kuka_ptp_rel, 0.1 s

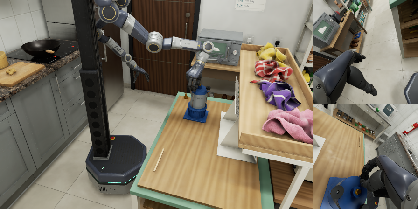R joints -15 57 33 29 -57 -105 126, 557 -249 1031, 0 -1 -100, -63 -78 0, 19, tips 16 28 124, 24 62 125, 7 64 126, -10 41 57, -22 40 52. L joints 2 -39 12 80 35 -5 -26, 192 288 797, 0 0 -100, -96 -29 0, 96, tips 15 12 123, 21 -106 124, 4 -106 125, -13 -107 122, -28 -104 102. Torso joints 815. Base. Camera 370 -1439 1655, -2 85 -53, 100 4 2

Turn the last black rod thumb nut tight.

R: PTP_REL {A1 -2.25, A2 -4.36, A3 -1.84, A4 7.74, A5 0.54, A6 2.18, A7 -9.44}
R: GRIP(20.4)
R: SET_thumb({thumb_x -0.1, thumb_y -2.1, thumb_z 0.0})
R: SET_index({index_x -0.8, index_y 2.1, index_z 0.0})
R: SET_middle({middle_x 0.1, middle_y 1.2, middle_z 0.1})
L: PTP_REL {A1 0.15, A2 0.01, A3 -0.07, A4 0.03, A5 -0.08, A6 -0.03, A7 -0.04}
